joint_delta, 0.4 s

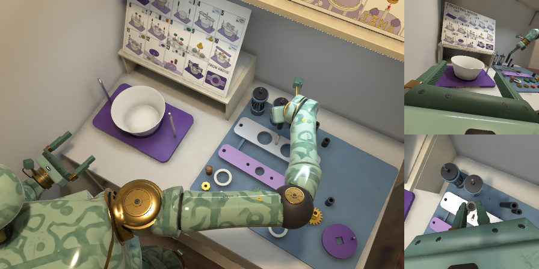R joints 96 112 -106 86 -94 55 -35, 298 -708 988, 47 -9 -88, -18 -98 1, 21. L joints -4 3 -26 110 88 -43 116, 390 -64 979, 48 -88 4, -88 -48 -1, 110. Torso joints 376. Base. Camera -190 -333 2025, 43 -9 -90, -29 -96 -4

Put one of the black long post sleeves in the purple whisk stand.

R467557580738342555716480 L499500500497503501495500 T502 B500500500
